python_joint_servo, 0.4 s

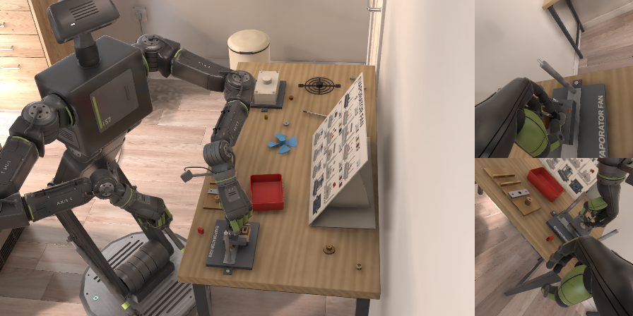R joints 71 67 -83 133 63 -52 24, 378 -163 933, 0 0 -100, 69 72 0, 24, tips 15 27 125, 24 66 125, 7 66 125, -10 41 66, -22 39 59. L joints 79 15 -88 82 53 -60 47, 567 -44 928, 1 0 -100, -88 47 -1, 3, tips 17 -33 106, 19 -59 108, 6 -45 64, -10 -43 57, -22 -41 52. Torso joints 435. Base. Camera 1368 -888 2193, -51 56 -65, 78 62 -7
right.servo_j([1.237, 1.177, -1.451, 2.314, 1.099, -0.913, 0.415])
right.gripper.move(0.024)
right.move_thumb(0.015, 0.027, 0.125)
right.move_index(0.024, 0.066, 0.125)
right.move_middle(0.007, 0.066, 0.125)
right.move_ring(-0.010, 0.041, 0.066)
right.move_little(-0.022, 0.039, 0.059)
left.servo_j([1.383, 0.263, -1.527, 1.437, 0.932, -1.052, 0.815])
left.gripper.move(0.003)
left.move_thumb(0.017, -0.033, 0.106)
left.move_index(0.019, -0.059, 0.108)
left.move_middle(0.006, -0.045, 0.064)
left.move_ring(-0.010, -0.043, 0.057)
left.move_little(-0.022, -0.041, 0.052)
torso.move(0.435)
base.move(0.000, 0.000, 0.000)

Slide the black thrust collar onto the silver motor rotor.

right.servo_j([1.233, 1.176, -1.453, 2.313, 1.094, -0.910, 0.416])
right.move_middle(0.007, 0.066, 0.126)
left.servo_j([1.369, 0.261, -1.544, 1.428, 0.915, -1.030, 0.825])
left.gripper.move(0.000)
left.move_thumb(0.017, -0.034, 0.106)
left.move_index(0.019, -0.058, 0.108)
left.move_ring(-0.011, -0.043, 0.057)
left.move_little(-0.021, -0.041, 0.052)
torso.move(0.436)
